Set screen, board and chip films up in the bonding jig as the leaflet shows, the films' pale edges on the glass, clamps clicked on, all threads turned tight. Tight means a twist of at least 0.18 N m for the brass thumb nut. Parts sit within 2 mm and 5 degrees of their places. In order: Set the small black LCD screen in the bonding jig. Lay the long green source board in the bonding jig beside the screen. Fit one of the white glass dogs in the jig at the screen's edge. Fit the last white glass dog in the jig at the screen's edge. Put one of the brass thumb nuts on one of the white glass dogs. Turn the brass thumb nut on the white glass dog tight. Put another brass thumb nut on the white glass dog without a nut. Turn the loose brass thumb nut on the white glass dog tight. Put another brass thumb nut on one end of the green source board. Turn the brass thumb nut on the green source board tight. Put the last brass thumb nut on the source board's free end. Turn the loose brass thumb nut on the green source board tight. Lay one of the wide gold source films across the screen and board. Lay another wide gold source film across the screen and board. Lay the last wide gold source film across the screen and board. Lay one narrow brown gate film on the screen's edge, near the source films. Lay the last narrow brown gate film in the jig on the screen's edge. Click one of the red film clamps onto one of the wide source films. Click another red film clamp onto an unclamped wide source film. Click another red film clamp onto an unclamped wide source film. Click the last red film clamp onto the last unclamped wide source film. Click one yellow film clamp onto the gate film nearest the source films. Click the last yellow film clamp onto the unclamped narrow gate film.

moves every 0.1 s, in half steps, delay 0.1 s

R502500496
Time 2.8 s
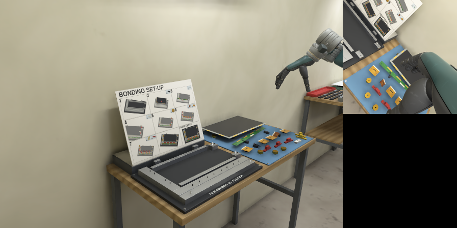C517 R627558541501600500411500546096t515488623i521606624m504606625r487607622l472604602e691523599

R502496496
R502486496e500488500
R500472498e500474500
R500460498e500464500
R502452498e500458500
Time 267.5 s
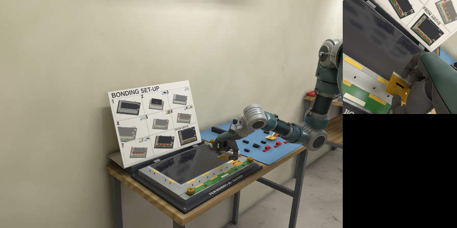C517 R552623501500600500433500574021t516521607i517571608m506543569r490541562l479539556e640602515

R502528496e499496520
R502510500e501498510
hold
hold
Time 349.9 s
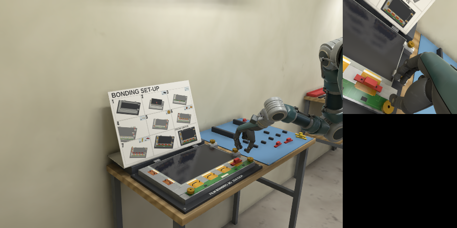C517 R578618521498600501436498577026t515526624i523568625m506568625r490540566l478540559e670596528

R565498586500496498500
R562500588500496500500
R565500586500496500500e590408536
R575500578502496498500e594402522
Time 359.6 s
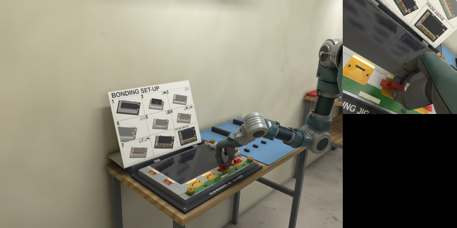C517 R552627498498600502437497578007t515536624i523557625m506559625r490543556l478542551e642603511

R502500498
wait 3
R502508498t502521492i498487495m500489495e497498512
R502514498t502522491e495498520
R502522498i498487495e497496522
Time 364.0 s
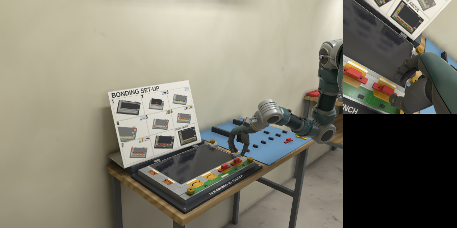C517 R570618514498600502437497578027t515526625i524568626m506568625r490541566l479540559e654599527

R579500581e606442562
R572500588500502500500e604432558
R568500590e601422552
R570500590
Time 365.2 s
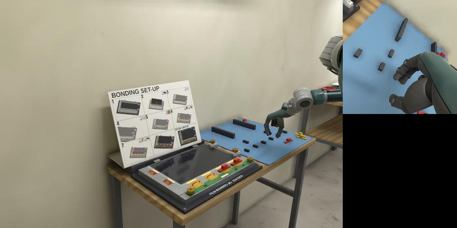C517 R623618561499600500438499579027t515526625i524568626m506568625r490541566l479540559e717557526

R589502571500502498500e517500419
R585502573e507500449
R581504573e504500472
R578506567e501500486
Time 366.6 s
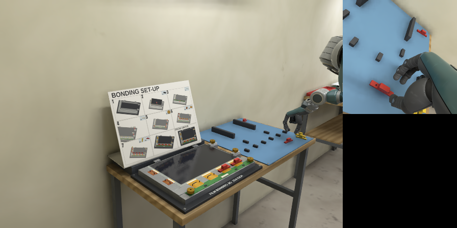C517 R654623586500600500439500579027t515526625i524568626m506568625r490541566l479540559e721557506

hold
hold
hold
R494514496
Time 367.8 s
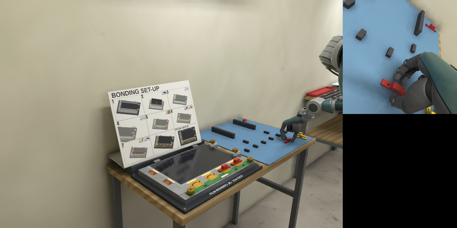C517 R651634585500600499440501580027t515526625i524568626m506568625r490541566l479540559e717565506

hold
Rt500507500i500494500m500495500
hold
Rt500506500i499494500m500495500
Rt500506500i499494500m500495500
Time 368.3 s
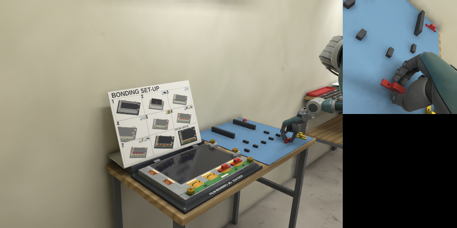C517 R651634585500600499440501580016t515531625i524562626m506563625r490541566l479540559e717565506

Rt500505500i500494500m500495500
Rm500495500
Rt501505498i500497499m500499499
Rt502513495i498495497m500496497r500500498l500500498
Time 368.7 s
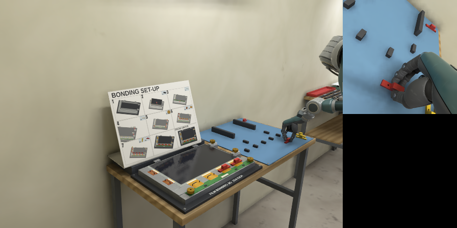C517 R651634585500600499440501580009t515534625i524558626m506559626r490541566l479540559e717565506

Rt502517494i498493497m499495497r500500497
Rt502517494i498492497m499493497r500500497l501500497
Rt502518493i498490496m499492496r500500497
Rt502519493i498489496r500500497l501500498
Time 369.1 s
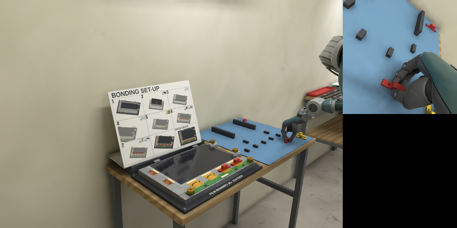C517 R651634585500600499440501580007t515537624i523558625m506559625r490541563l479540557e717565506

Rr500500497l500500498
R498498498m500492497r500500497l500500498
R498494498
R498478498r500501497l500501498
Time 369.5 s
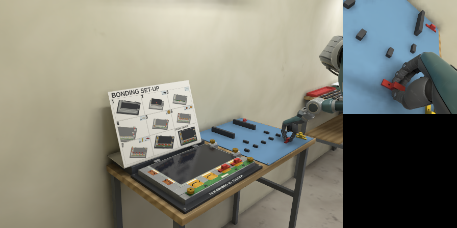C517 R651634585500600499440501580007t514537624i523558625m506559625r490540559l479540554e717565506

R500456498
R489436489
R470424472500498500500r499501499l500501499e514474505
R447436451e506488504
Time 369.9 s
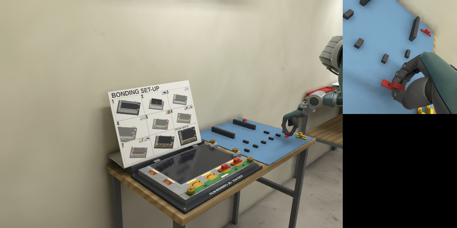C517 R649624584500600499440501580007t514537624i523558625m506559625r490541557l479541552e719561506

R426464436e494510504
R411488429r500501499l500500499e480534503
R405498428500498500500
R403500430e456562509
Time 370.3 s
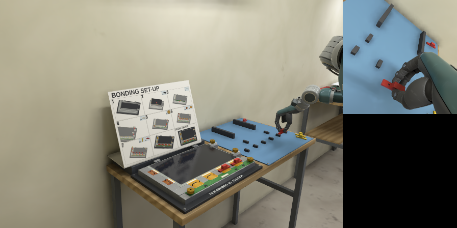C517 R634617571500600499439501579007t514537624i523558625m506559625r490542556l478542551e718563506

R404500434500498500500e449566515
R402500438e439570520
R400500438498498500500e437560544
R400498436e438542574
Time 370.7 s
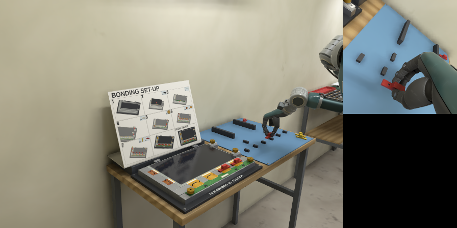C517 R614618558500600499438501579007t514537624i523558625m506559625r490543556l478541551e707577508

R404498434500498500500e435532590
R413500423e428534575
R424500413500498500500e424542539
R432500404e420550499
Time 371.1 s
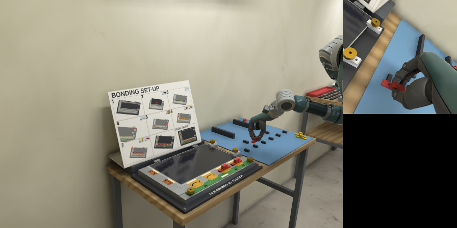C517 R595617544500600499438501578007t514537624i523558625m506559625r490543556l478541551e694585523

R434500402500496500500e415552479
R430500404e407546486
R424500413e395540492
R417500419498498500500e390538479
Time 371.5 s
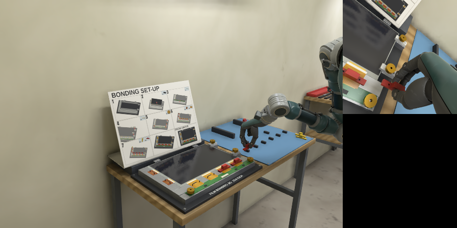C517 R580617524500600500436500577007t514537624i523558625m506559625r490543556l478541551e676596521

R413500421e386530479
R415500419e387520483
R415498421500498500500e392512471
R415498423e401508452
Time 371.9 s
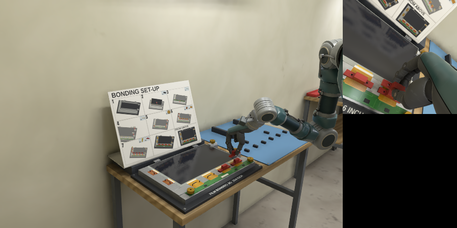C517 R562617508500600500435501576007t514537624i523558625m506559625r490543556l478541551e652602518

R415498421
R419502423500498500500
R421506425
R436516440498498502500
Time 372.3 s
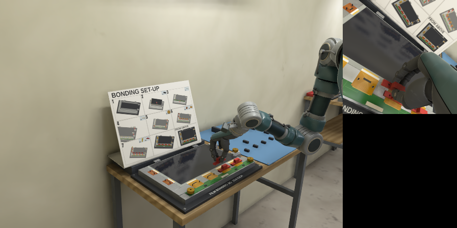C517 R544618492501600500434501576007t514537624i523558625m506559625r490543556l478541551e632602506

R460528462498498502500
R483528483
hold
R502502498
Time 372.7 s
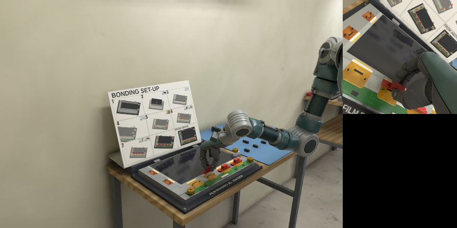C517 R536623485500600499434501575007t514537624i523558625m506559625r490543556l478541551e624601500

R502500498
hold
R504502496502502502500
R508506494504504504500
R509510491504506504500
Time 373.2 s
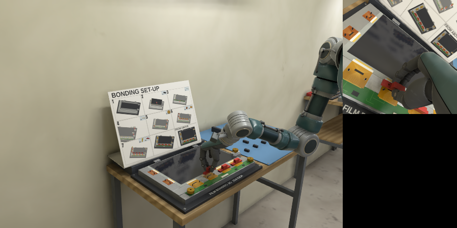C517 R536623485500600500434500575007t514537624i523558625m506559625r490543556l478541551e624601500

R510512493504506504500
R506514496
R504514498
R502510498
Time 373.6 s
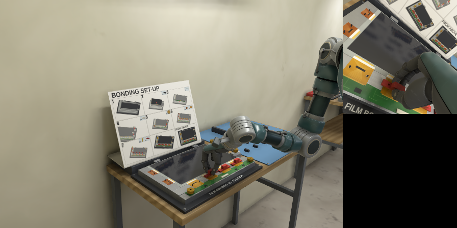C517 R537626484498600502437497577007t514537624i523558625m506559625r490543556l478541551e626602499

hold
hold
R502508498t503521492i498488495m500490495
R502516498t504523491i498487495m499489495
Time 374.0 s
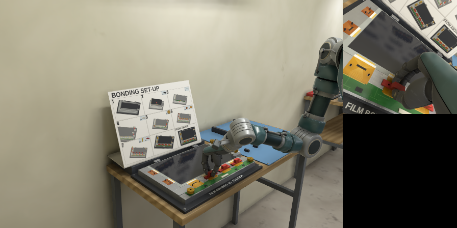C517 R537627484498600502437497577007t514537624i523558625m506559625r490543556l478541551e627602499

R502522498m499489495e502502508
R502530498t504523490e503502510
R502534498t504524490e503502512
R504538498m500490496e503502514
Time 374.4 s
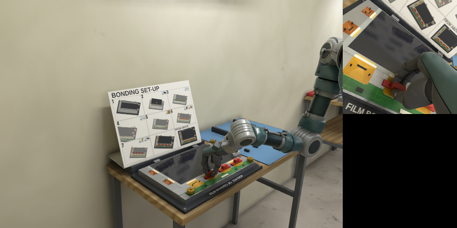C517 R537628484496600502437496577006t514537624i523557625m506559624r490543556l478541551e627602500

R502540500e505502512
R502538500e504502508
R502526500e499500514
R502514498502500496500e497500514
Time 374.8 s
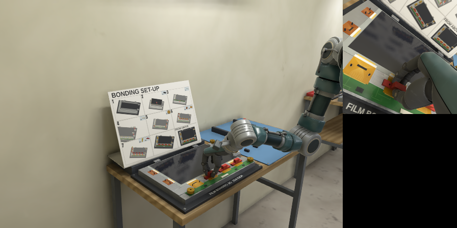C517 R537628484495600502437496578006t514537623i523558625m506559624r490543556l478541551e626602501

R502504498e498500508
R504496498
R504496498
hold
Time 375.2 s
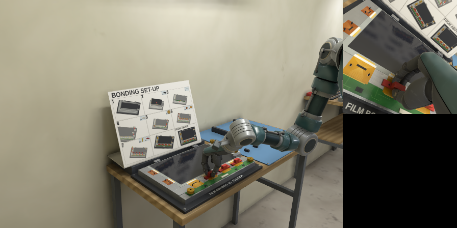C517 R537628484497600502437496578006t514537624i523558625m506559625r490543556l478541551e625602503

hold
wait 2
R506496498
hold
hold
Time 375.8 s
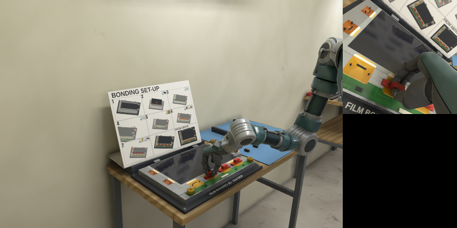C517 R537627484497600502437496577006t515538624i524559626m506560625r490543556l478541551e625601503

Rt502516494i498490497m499491496
Rt500505499i500497499m500497499
Rt500499500i500501500m500501500
Rt500499500m500501500
Rt500498500i499501500m500501500
Rt500498499i500502499m500502499
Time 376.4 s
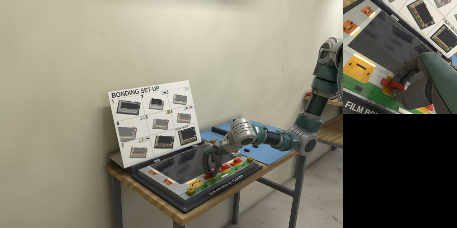C517 R538627484497600503437496577011t515536624i524561626m507562626r490543556l478541551e625601503

Rt500493500i500506499m500505499r500499502l500499501
Rt500493500i500506499m500506499r500499504l500499504
Rt500494501i500504500m500503500l500499503
Ri500501500r500499506l501499505
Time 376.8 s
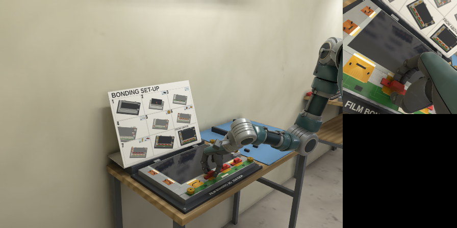C517 R538627484497600502437496577023t515529624i524567625m507568625r490542559l478540553e625601503

Rl501500503
Ri500499500m500499500r500499505l500501503
Rr500500502l500500502
Rr500500502
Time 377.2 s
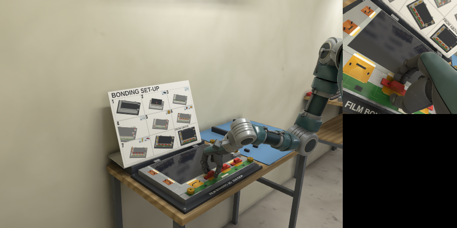C517 R538627484497600502437496578025t514527625i524567625m507567625r490540565l478540557e625601503

hold
Rl501499501
hold
R502500500
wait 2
R502496500t501499500i500501500
R504476504m500501500
R509454515t500499500
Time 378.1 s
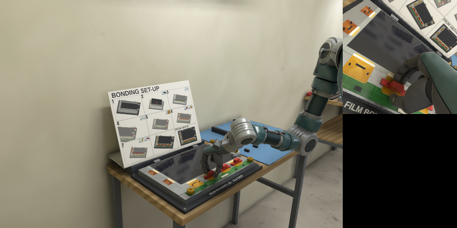C517 R538627484497600502437496577025t515527625i524567625m507567625r490540566l479539559e625601503

R523452547500498500500
R537466580500496500500
R546482599500496500500e549500579
R546492603500496500500e555494583
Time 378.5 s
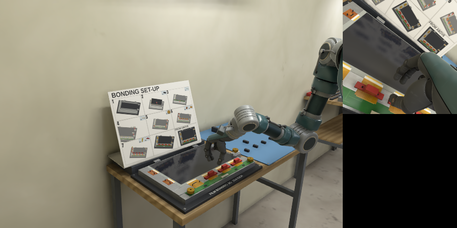C517 R543618496497600502436497576026t515526625i524567625m507568625r490540566l479539559e628602510

R546498603500496500500e561490580
R546498601500494498500e567484576
R546498603e569478574
R546498603502496500500e571472572
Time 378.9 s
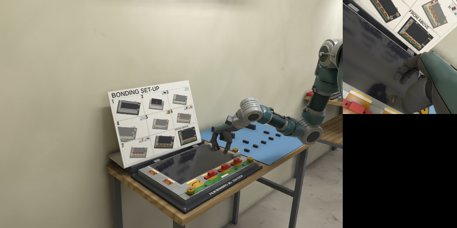C517 R553618518498600501433498574026t515526625i524567625m507568625r490540566l479539559e641600526

R546500603502496500500e574466570
R546498603500494500500
R546498603500496500500
R546498603500496500500
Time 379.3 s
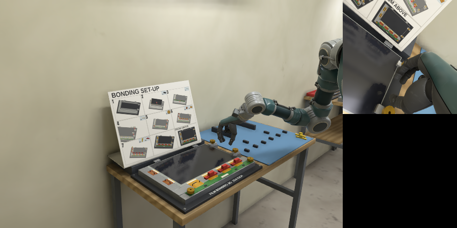C517 R562618540498600501430498572026t515526625i524567625m507568625r490540566l479539559e657593541

R546498603502496500500
R547498605502496500500
R546500603500496500500
R544498603500496500500e554450533
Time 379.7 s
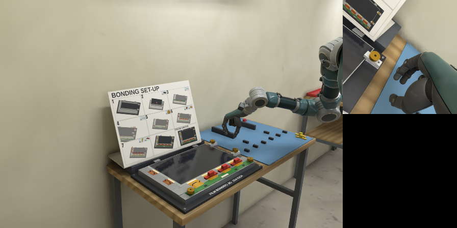C517 R572618563498600501428498570026t515526625i524567625m507568625r490540566l479539559e671583549

R544498603502496500500e548450529
R544498603502496500500
R546500603500496498500
R546500603500494498500
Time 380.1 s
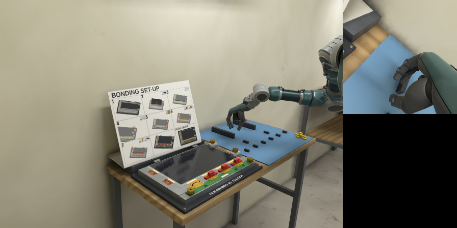C517 R581618585499600501426498567026t515526625i524567625m507568625r490540566l479539559e682573555

R544498603
R544498603502496500500
R544500603500496500500
R545498605500496500500e497472522
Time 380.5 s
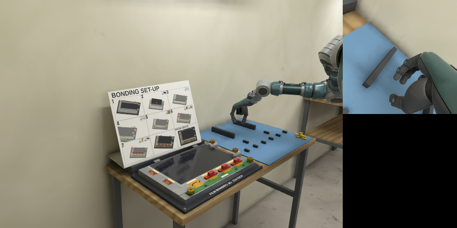C517 R591618607499600501424499565026t515526625i524567625m507568625r490540566l479539559e687565559

R544498603502496500500e489488517
R544498601502496500500e481488519
R544500601500496500500e474482528
R543498604500494500500e466480532
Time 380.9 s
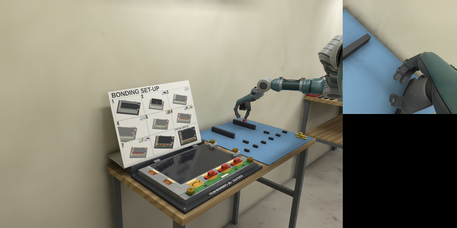C517 R601617629499600500422499562026t515526625i524567625m507568625r490540566l479539559e686561563

R544498603
R543498604502496498500
R542502600502496498500
R540506592502496498500
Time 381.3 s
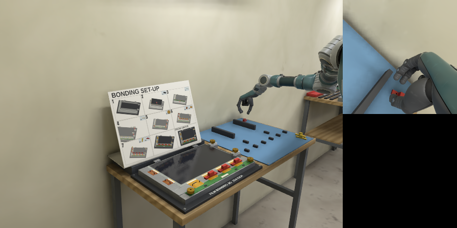C517 R610618651500600500420500560026t515526625i524567625m507568625r490540566l479539559e677557570

R530516566502496500500
R518524539
R511518513
hold
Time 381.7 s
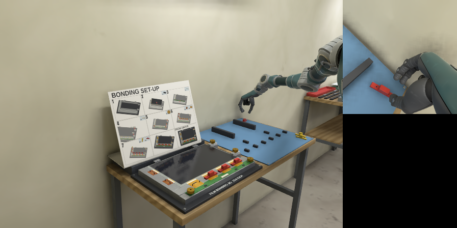C517 R615621664499600500418499558026t515526625i524567625m507568625r490540566l479539559e663555576

hold
hold
R500498496
hold
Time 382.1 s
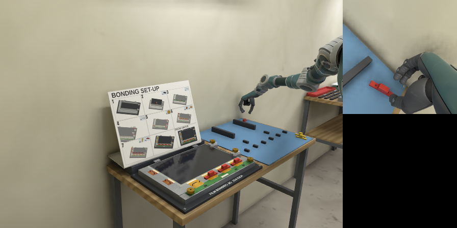C517 R616622664500600500418499558026t515526625i524567625m507568625r490540566l479539559e662555576

R496506492500500498500
R489522487
R487536485498500498500
R487546485498500498500
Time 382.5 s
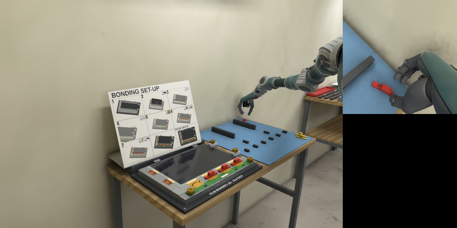C517 R615625664500600500418500558026t515526625i524567625m507568625r490540566l479539559e660556576

R489542489
R496532492
R500518494
hold
